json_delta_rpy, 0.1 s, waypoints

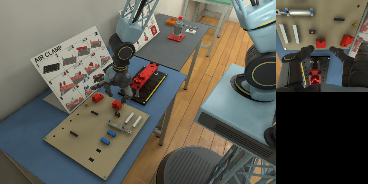R 541 243 937, 10 2 -99, 98 14 11, 50, tips 0 -38 175, 30 122 159, 0 35 178, -30 124 157. Camera 109 683 1547, 42 -60 -68, -79 -61 5

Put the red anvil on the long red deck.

{"arm": {"position": {"x": -0.4, "y": 0.6, "z": -30.6}, "rotation": {"roll": 0.4, "pitch": 0.5, "yaw": 0.1}, "thumb": {"thumb_x": 0.0, "thumb_y": -0.2, "thumb_z": 0.0}, "index": {"index_x": 0.0, "index_y": 3.8, "index_z": -3.8}, "middle": {"middle_x": 0.0, "middle_y": -0.3, "middle_z": -0.1}, "ring": {"ring_x": 0.0, "ring_y": 0.1, "ring_z": -0.1}}}
